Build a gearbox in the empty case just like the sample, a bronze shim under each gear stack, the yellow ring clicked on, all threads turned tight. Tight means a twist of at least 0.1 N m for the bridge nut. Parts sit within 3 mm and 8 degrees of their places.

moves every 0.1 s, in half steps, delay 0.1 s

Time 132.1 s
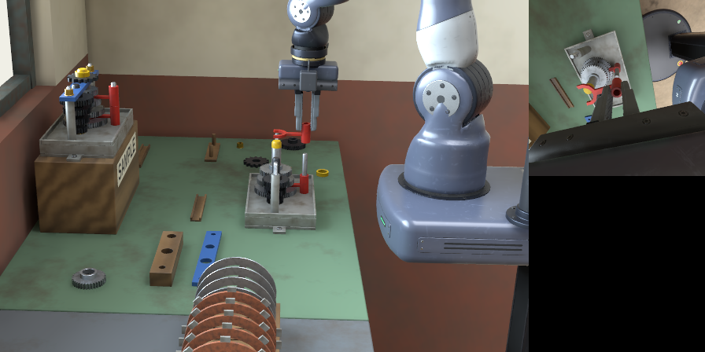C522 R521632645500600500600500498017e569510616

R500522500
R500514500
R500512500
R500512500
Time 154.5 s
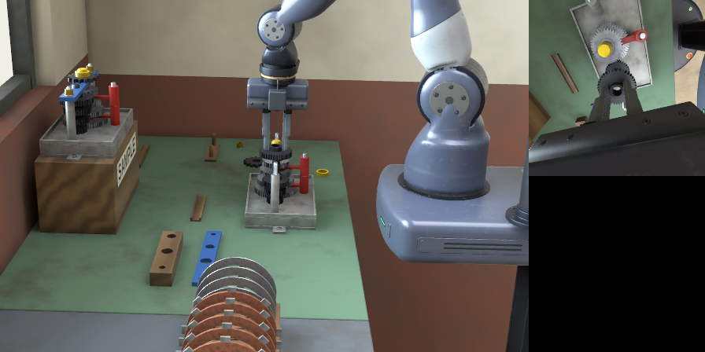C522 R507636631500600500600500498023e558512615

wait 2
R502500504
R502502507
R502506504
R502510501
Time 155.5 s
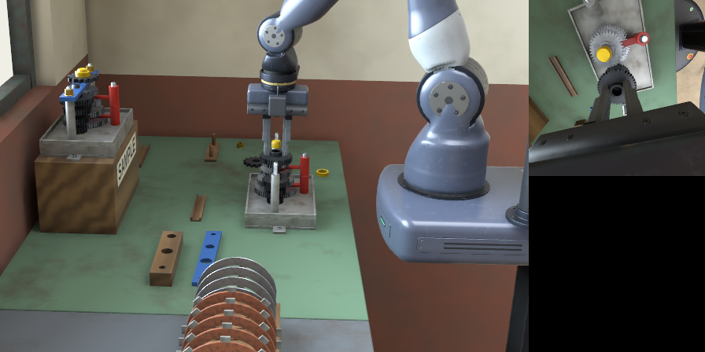C522 R507639631500600500600500498023e556513616

hold
hold
R500508500
R500516500
R500522500
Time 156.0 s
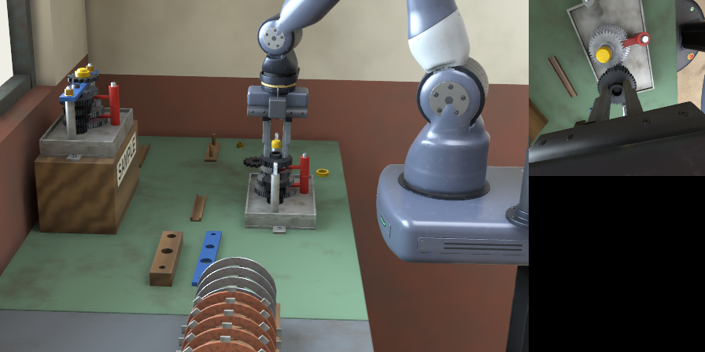C522 R507641631500600500600500498023e555513617

R500524500
R503520500
R502512501
R500504500
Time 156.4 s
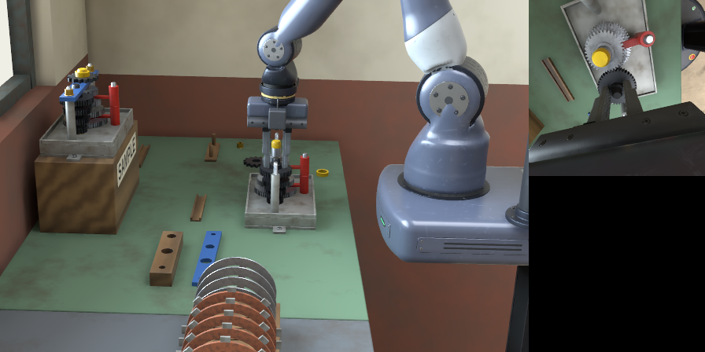C522 R507645631500600500600500498023e550515618

hold
hold
hold
R502500501500500500510
R502500501500500500509
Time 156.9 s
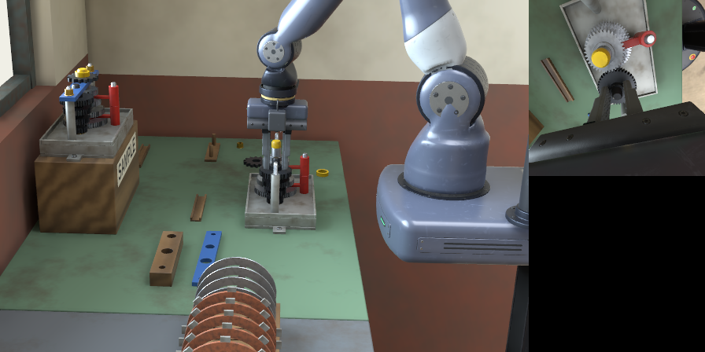C522 R507646631500600500600500498023e549515618

hold
hold
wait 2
R500486500
R500468500
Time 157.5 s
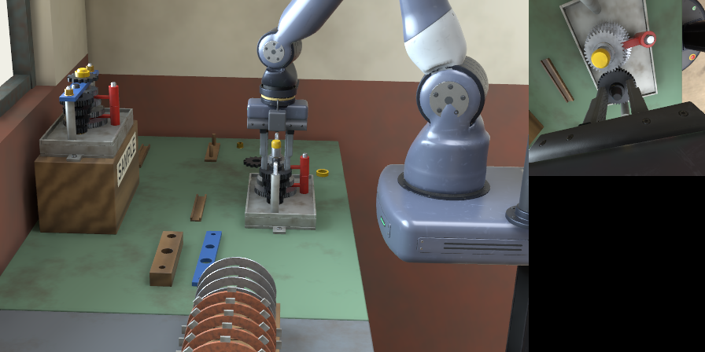C522 R507646631500600500600500498032e549515618

R499448494
R494436485500500500505
R482448464
R468472443500502500505
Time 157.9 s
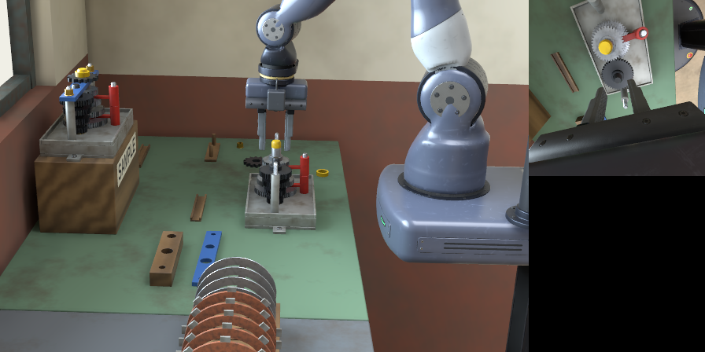C522 R506634629499600500600501498037e558512615

R456500425
R451520418498502499504
R451534416
R452542417499500502503
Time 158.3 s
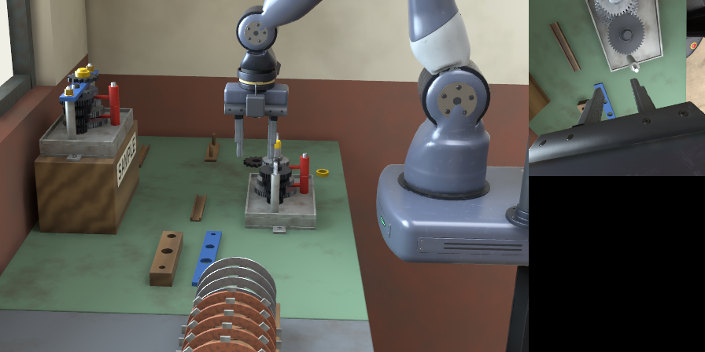C522 R496635612501600500600499497045e554513610

R454546418499500502500
R454550421
R455554424497502500500
R458558426
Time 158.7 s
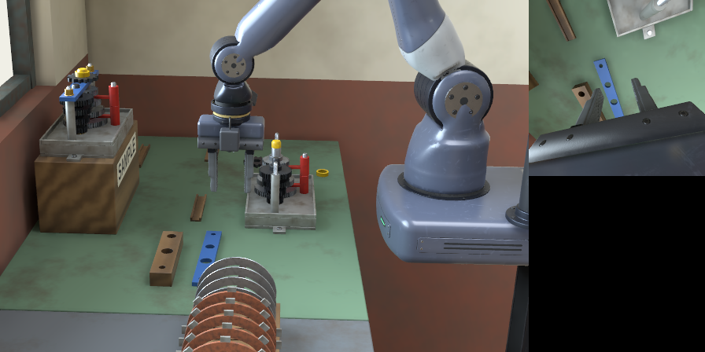C522 R486646595500600501600500497048e540519603

R464564435
R471566448
R483552470499502502500
R492536487
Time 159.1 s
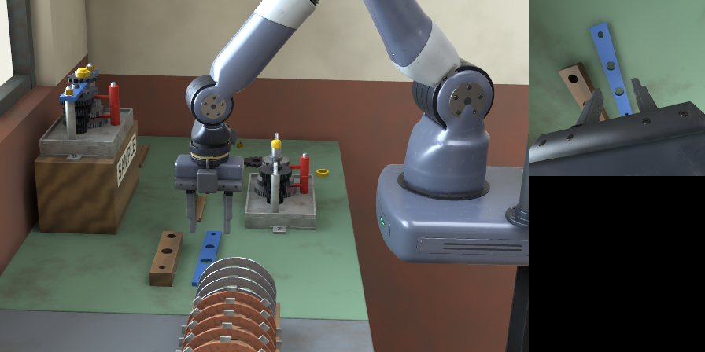C522 R479659582501600500600499496048e526529594

R498518499
hold
R503498502500500500500
hold
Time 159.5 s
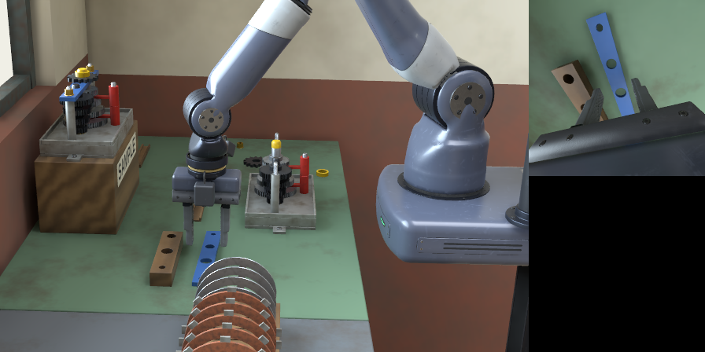C522 R478663581500600500600500495048e522533593

R502502501500500500494
R502514501
R500526503500500500490
R500530503
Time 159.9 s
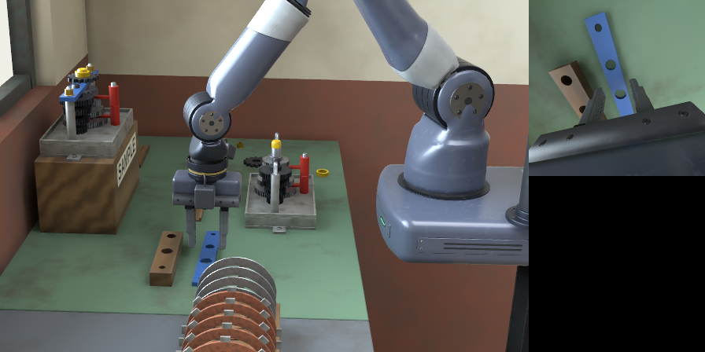C522 R478665581500600500600500495038e522533592

R502528501
R502516501
hold
R502498501
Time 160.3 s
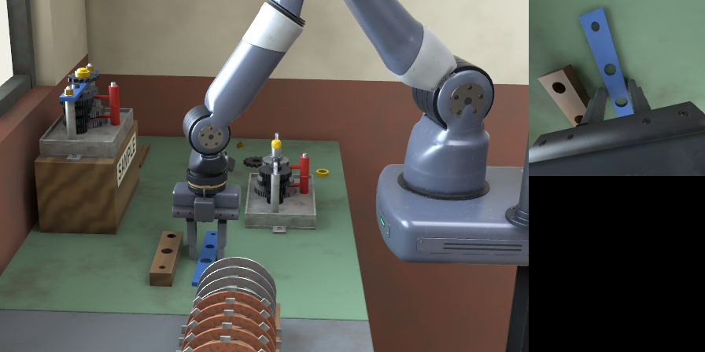C522 R478670581500600500600500495037e518537591

R502498501500500500484
hold
hold
hold
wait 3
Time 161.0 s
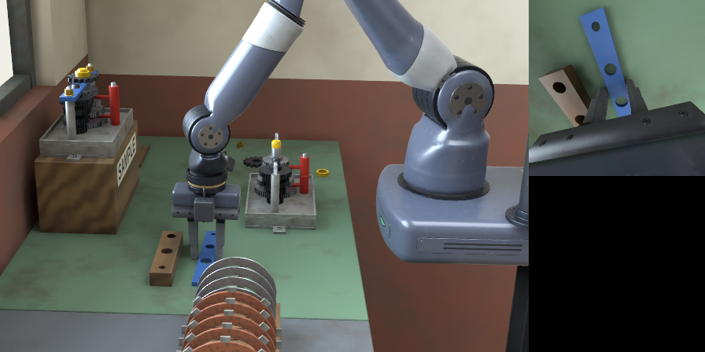C522 R478670581500600500600500495028e518537591

hold
hold
R502500501500500500490
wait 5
R502486501499490502500
R503470502499478502500
R505450506500456500500
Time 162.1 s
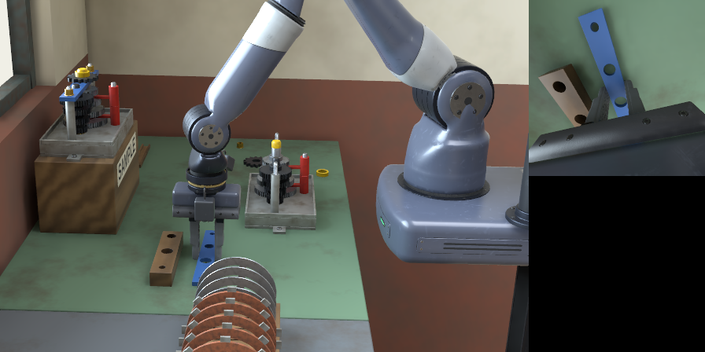C522 R478669581500600500600500498027e519536592

R506438512501438498500
R510434517500430500500
R512436524500428500500
R516438532500426500500
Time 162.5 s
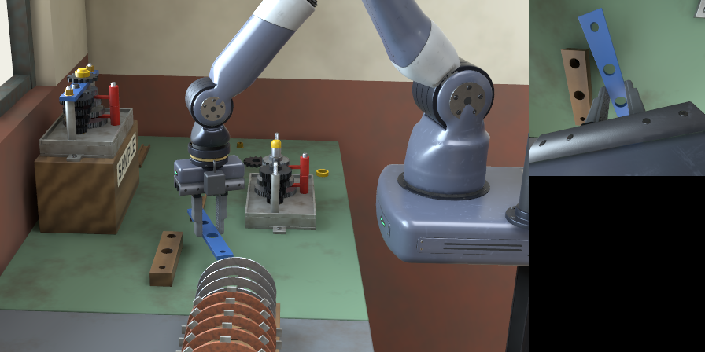C522 R479657583500600500592500539027e527529595

R520446537501428498500
R523452542501428498500
R524456548500428500500
R526462552500428500500
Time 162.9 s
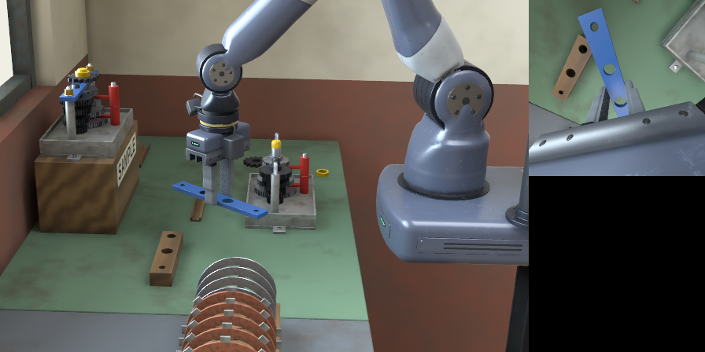C522 R483645591500600500558500582027e537521600

R526466555502428501500
R530472557503428500500
R531476558501428498500
R528480559501428498500
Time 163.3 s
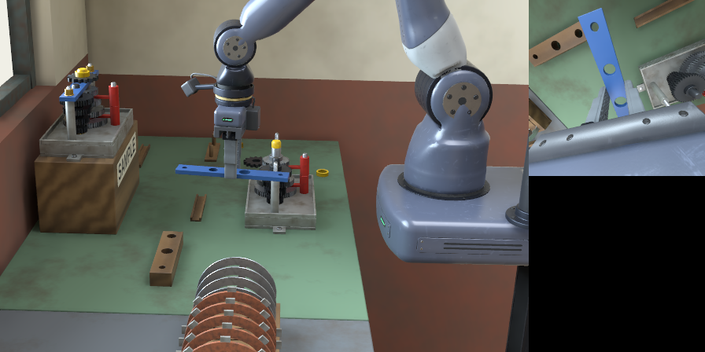C522 R489638602500600500506500600027e546516606

R530482560503426500500
R530482560502428501500
R532484561500428500500
R530486560501428498500
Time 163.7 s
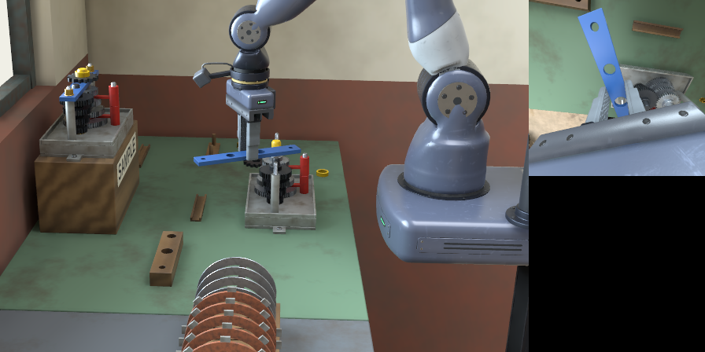C522 R495634615500600500453500588027e553513611

R530488560501428498500
R530490560503428500500
R532492561503426500500
R530500560501428498500
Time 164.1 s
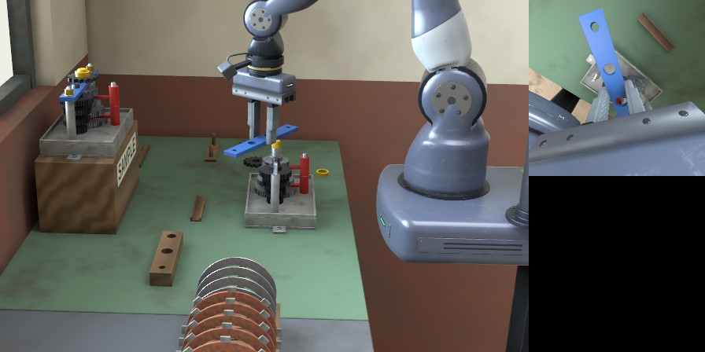C522 R501631628500600500414500551027e559512614

R526506555500432500500
R518516536500452500500
R510518517503472500500
R502512504503488500500
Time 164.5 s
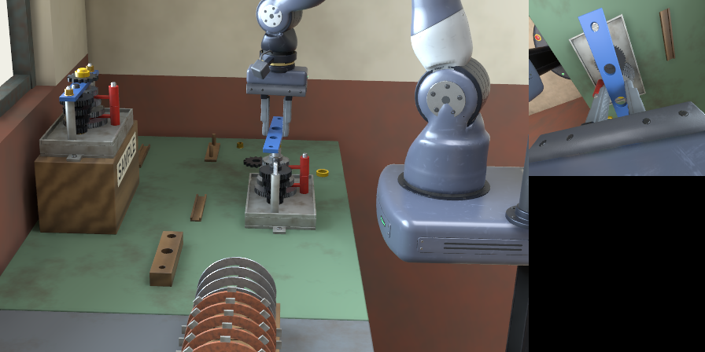C522 R507633639500600499400500507027e560512617

hold
hold
hold
R502502501
R502506501
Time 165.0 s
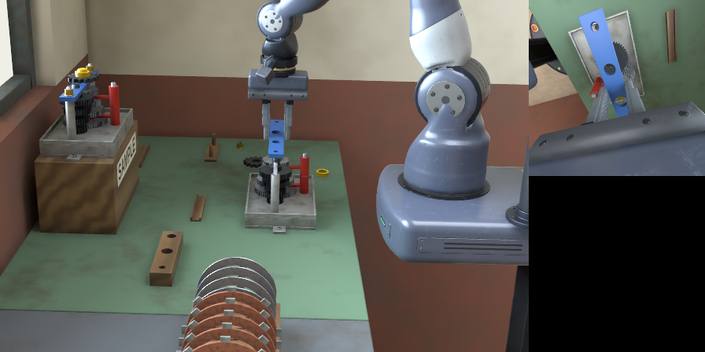C522 R507634640500600501400500501027e559512618

R500508500
R500510500
R500510500
R502510501
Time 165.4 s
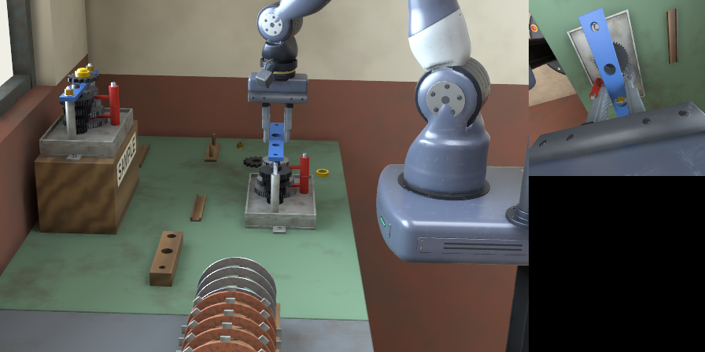C522 R507636640500600501400500502027e557513619

R502510501
R500510500
R500510500500500500500
R502510501
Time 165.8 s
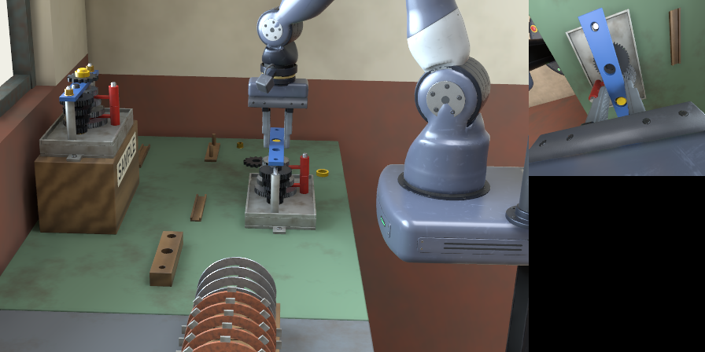C522 R507639640500600500400500502027e555513619

R502510501
R500510500
R500510500
R502510501
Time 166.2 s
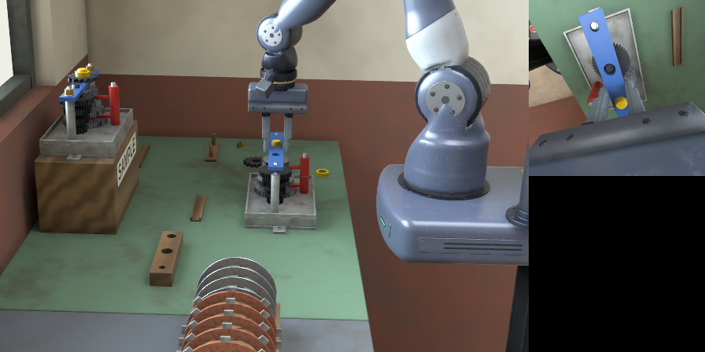C522 R507641640500600500400500501027e553514620

R502510501
R502510501
hold
R500502500
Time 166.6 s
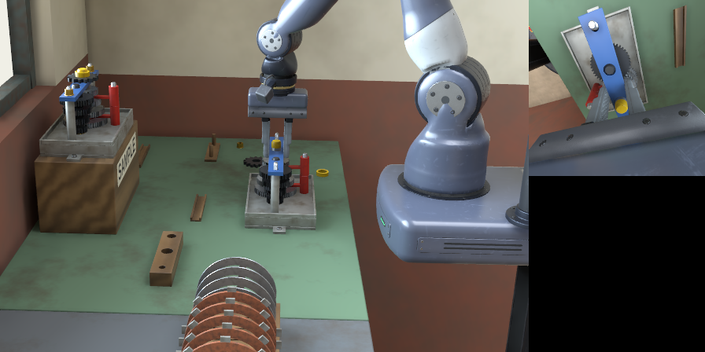C522 R507643640500600500400500501027e551515621

hold
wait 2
R502500501502500501510
hold
hold
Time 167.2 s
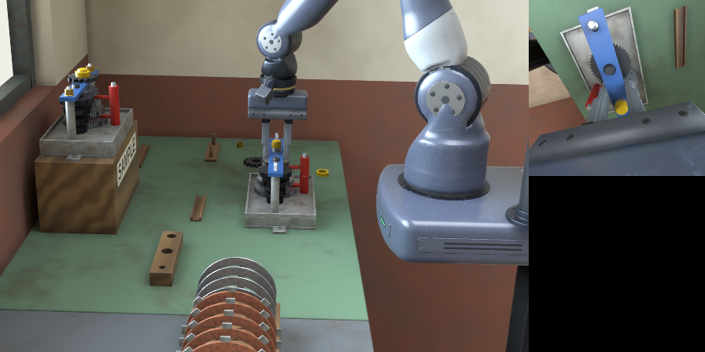C522 R507644640500600500400500501031e551515621

hold
hold
hold
R500486500500502500500
R500468503500506500500
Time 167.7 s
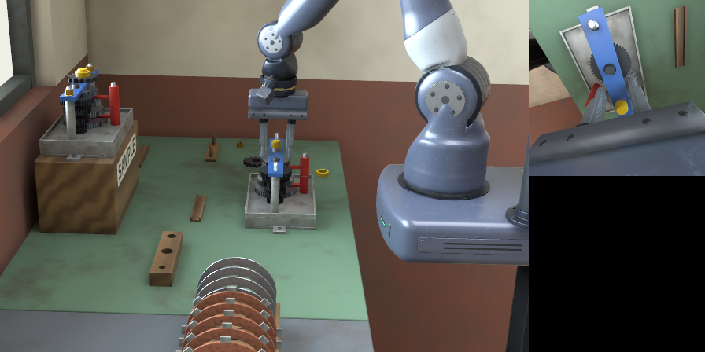C522 R507644640500600500400500502037e551515621

R500446510500518500500
R496432522500528500500
R490436543500534500500
R488452563498536499500
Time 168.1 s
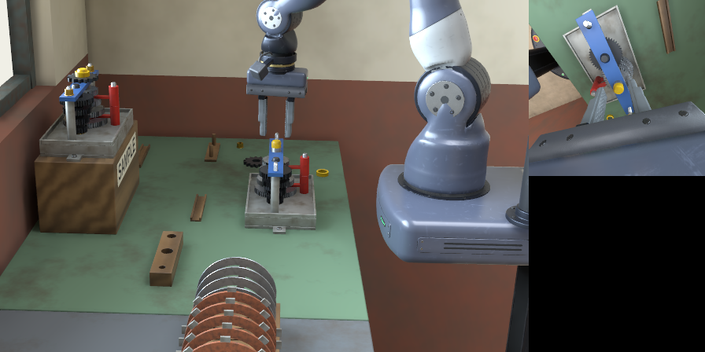C522 R506631643499600500401499517037e559512619

R484476578498536499500
R481496586500536500497
R481510586500536500500
R480518583503536500500
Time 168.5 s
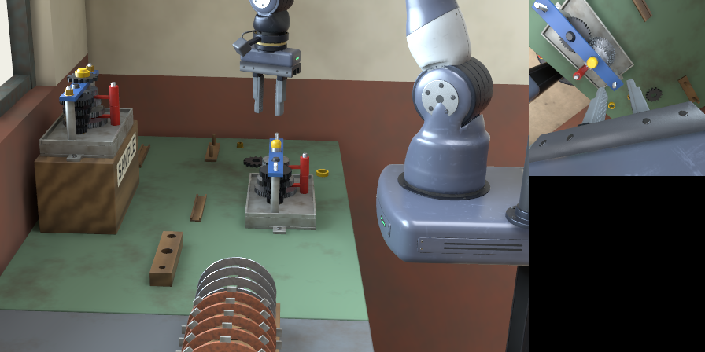C522 R503627658500600499408500540034e558513624

R480524583503536500500
R482526581502536501500
R482530581500536500500
R484532578500536500500
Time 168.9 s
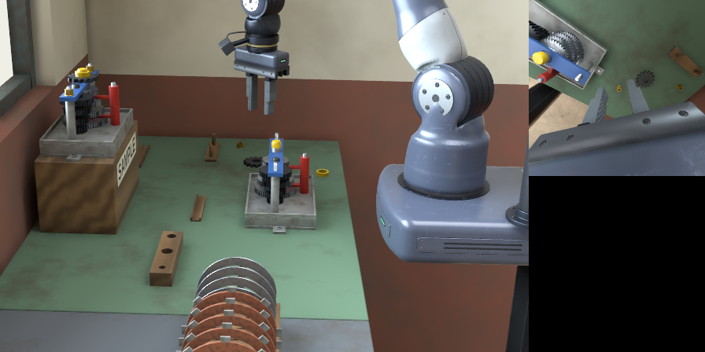C522 R498633678500600500425500566034e549519635

R482534577502536501500
R482536577502536501500
R482536577502536501500
R484536578502536501500
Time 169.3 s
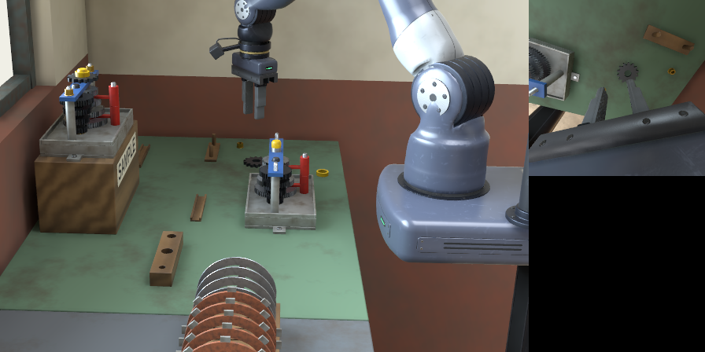C522 R494641696500600499446501584034e542528647

R484536575502536501500
R484538575500536500500
R484540575500534500500
R483542572502534501500
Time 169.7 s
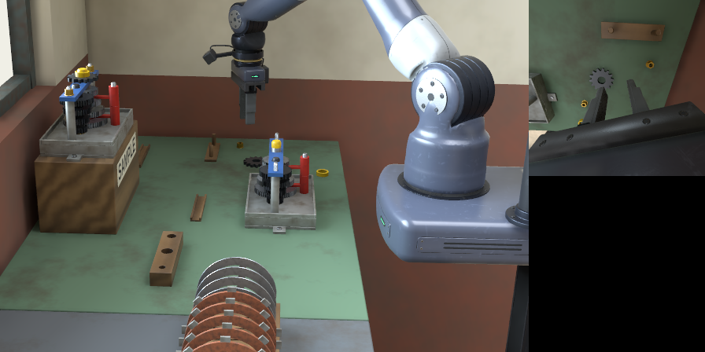C522 R490649713500600499471501596034e537540659

R484544571503536500500
R486544562503534500500
R490538543502526501500
R496528522502516501500
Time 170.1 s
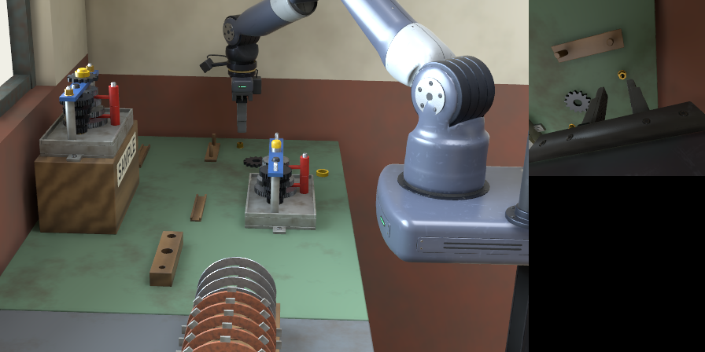C522 R487659727501600500496500600034e532555670

R500514507
hold
hold
hold
hold
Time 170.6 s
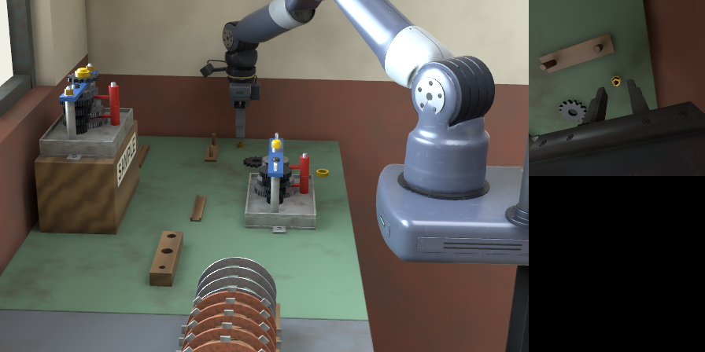C522 R487662729500600500501500600034e532559672

hold
R501496498
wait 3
R501514498500502500493
R501528498500504500488
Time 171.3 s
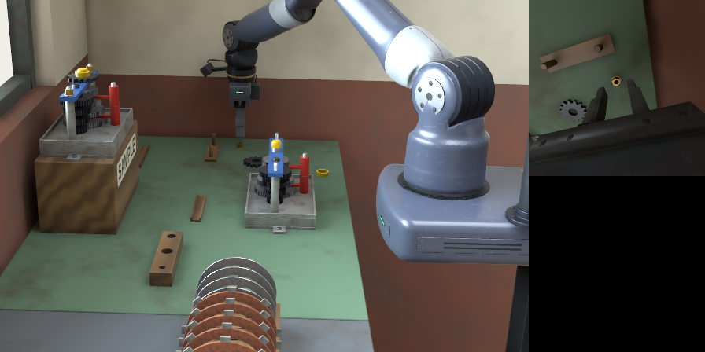C522 R487662729500600500501500600034e532559672

R501532498
R501528498
R501516498
hold
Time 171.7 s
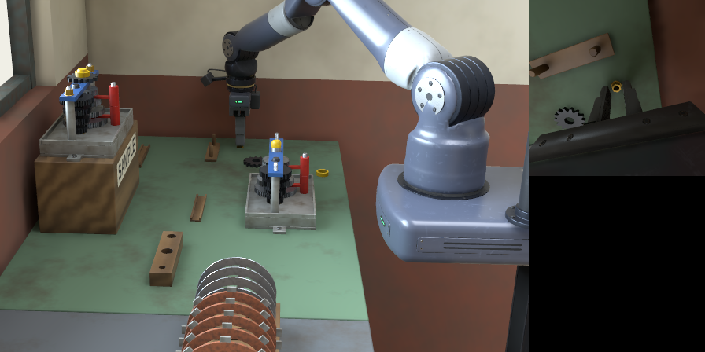C522 R487668729500600500503500600022e530563673

hold
R501498498500500500487
hold
hold
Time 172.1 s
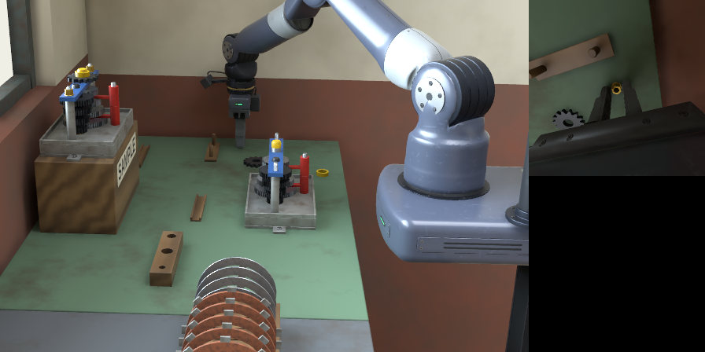C522 R487669729500600500503500600017e530563674

hold
R501500498500500500495
hold
R501500498500500500504
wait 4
R502486497500492500500
R504472488500482500500
R510456470500464500500
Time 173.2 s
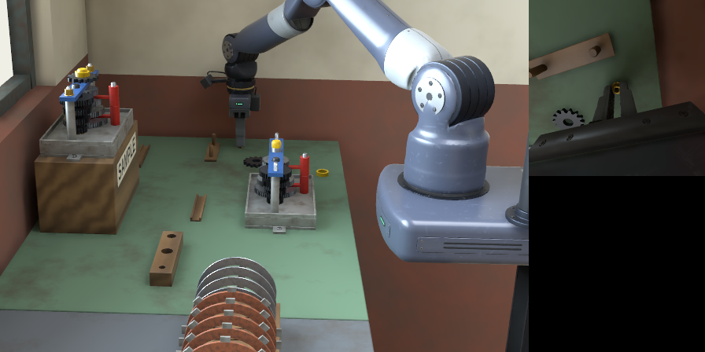C522 R487668729501600500500500600012e530562673

R517444448500446500500
R522440431500434500500
R524444425500430500500
R526448422498430499500
